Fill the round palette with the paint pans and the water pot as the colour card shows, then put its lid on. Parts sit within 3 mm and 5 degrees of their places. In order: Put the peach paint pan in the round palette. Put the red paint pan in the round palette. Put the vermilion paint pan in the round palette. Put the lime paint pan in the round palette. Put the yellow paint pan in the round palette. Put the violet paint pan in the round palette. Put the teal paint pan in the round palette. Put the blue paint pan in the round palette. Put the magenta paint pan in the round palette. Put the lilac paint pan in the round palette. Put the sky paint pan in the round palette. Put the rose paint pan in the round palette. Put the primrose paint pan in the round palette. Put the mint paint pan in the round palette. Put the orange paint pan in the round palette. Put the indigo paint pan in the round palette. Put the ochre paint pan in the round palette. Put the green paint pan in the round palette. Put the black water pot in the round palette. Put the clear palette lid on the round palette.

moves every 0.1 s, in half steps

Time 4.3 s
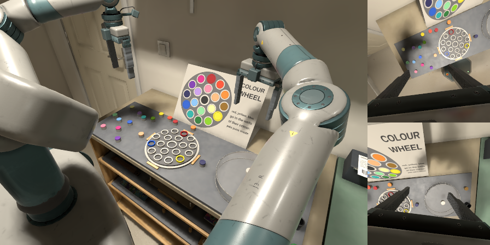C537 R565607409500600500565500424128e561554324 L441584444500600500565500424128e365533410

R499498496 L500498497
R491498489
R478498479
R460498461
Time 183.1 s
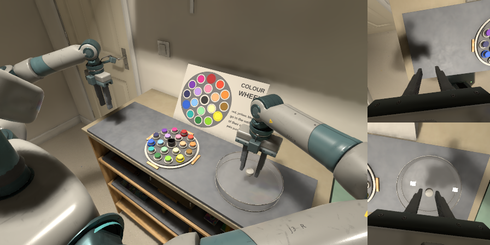C537 R561647369500600499582500443043e586573288 L409632456500600500582500443044e330587432

hold
hold
hold
R500500497501500501460
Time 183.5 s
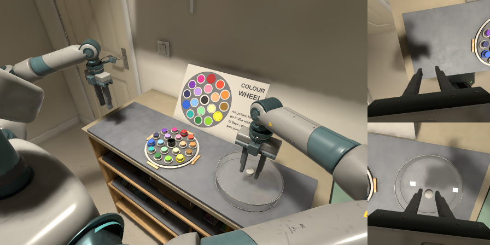C537 R561649369500600500582500443043e586573288 L409632456500600500582500443044e330587432

R500500497501500501460
R500500497500500500473
hold
R500488497
R500470497
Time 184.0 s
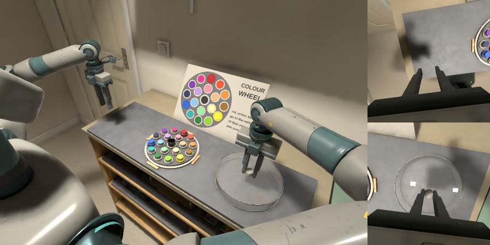C537 R561649369500600499582500442027e586573288 L409632456500600500582500443044e330587432

R490450504
R471434516
R443430533
R417432548e472454573
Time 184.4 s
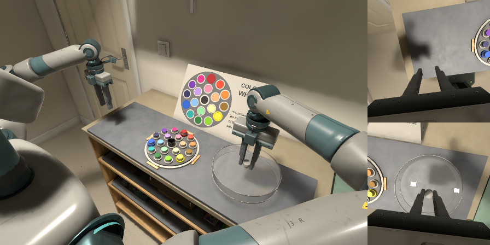C537 R556639372500600500582500442027e585569291 L409632455500600500582500443044e330587432

R398444563e463452590
R387462568e458460601
R381480571e454474608
R381492571e448480611
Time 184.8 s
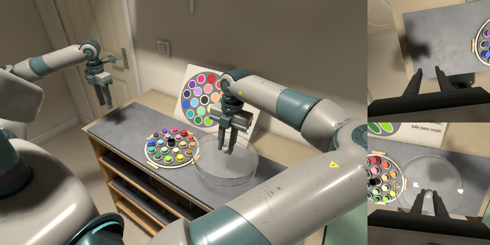C537 R537633384500600499582499442027e578562307 L409632456500600500582500443044e330587432

R381496571e442484611
R381496571e437486609
R378496571e430488607
R378498571e425494606
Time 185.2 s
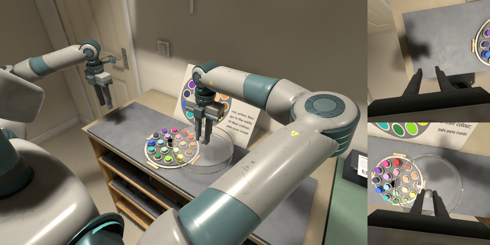C537 R517633397500600499582499442027e568559325 L409632456500600500582500443044e330587432

R381502571e420496603
R381508571e417502600
R388514567e417506592
R398520560
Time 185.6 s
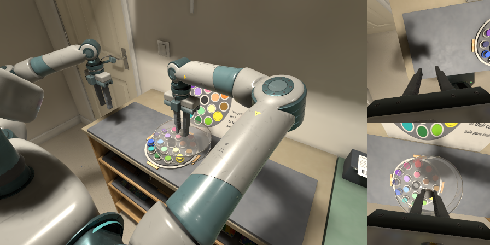C537 R498635409500600499582499442027e554558342 L409632456500600500582500443044e330586432

R419522547
R441522532
R466516518
R485508507
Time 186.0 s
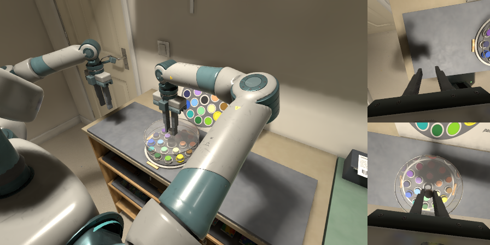C537 R488639415500600499582499442027e545561351 L409632456500600500582500443044e330586432

hold
hold
hold
R500512497
R500528497
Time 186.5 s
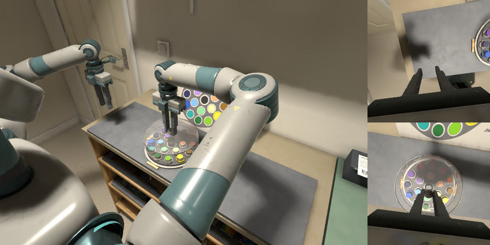C537 R488639415500600499582500442027e544561352 L409632456500600500582500443044e330586432

R501540496
R501538496
R501528496
R500516497
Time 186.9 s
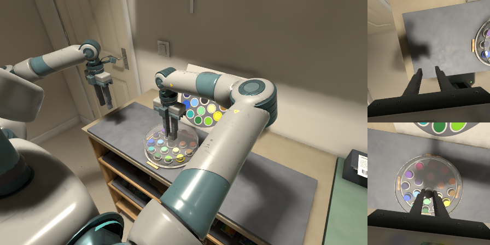C537 R488646415500600499582500443027e545565353 L409632456500600500582500443044e330586432

R500508497
hold
hold
hold
R500502497500500500517
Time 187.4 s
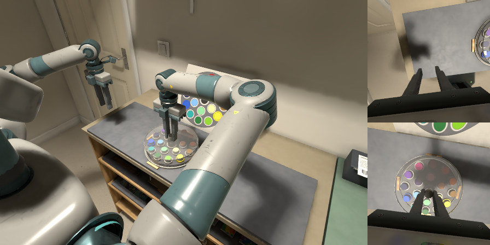C537 R488647415500600500582500443027e545566353 L409632456500600500582500443044e330586432

hold
hold
hold
R500486497
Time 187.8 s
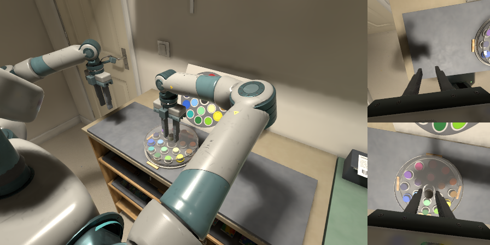C537 R488647415500600499582500443044e545566353 L409632456500600500582500443044e330587432

R501468496
R506440491503500500506e500468489
R512416484e505452477
R526398473500500500512e514442463
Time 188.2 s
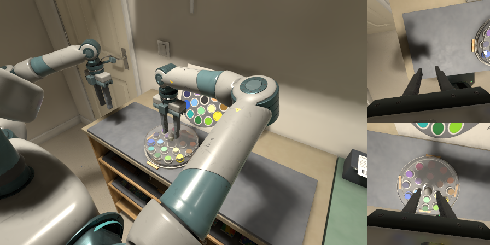C537 R489640414500600500582500442050e546562351 L409632456500600500582500443044e330586432

R538392461
R544398454500500500509
R544412454
R539434460500500500503
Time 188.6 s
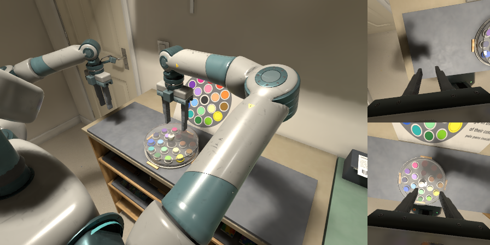C537 R494625409500600501582500442071e550552342 L409632456500600500582500443044e330587432

R529456470
R517474480
hold
hold
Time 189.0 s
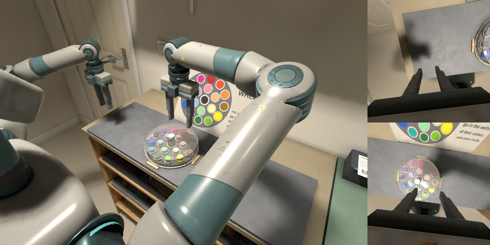C537 R499617404500600500582501443074e553550338 L409632456500600500582500443044e330587432

hold
hold
hold
hold
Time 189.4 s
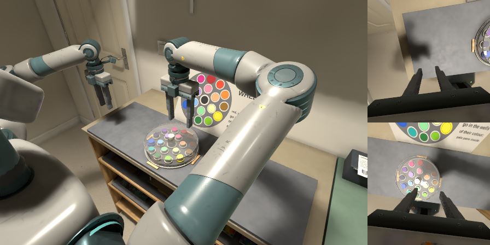C537 R499617404500600500582500442074e553550338 L409632456500600500582500443044e330587432

hold
hold
hold
hold
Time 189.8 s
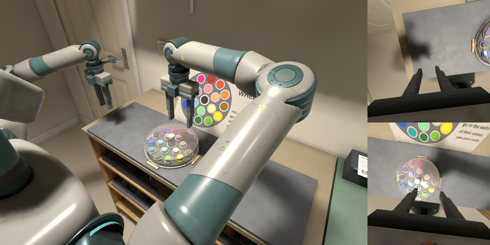C537 R499617404500600500582500442074e553550338 L409632456500600500582500443044e330587432

done
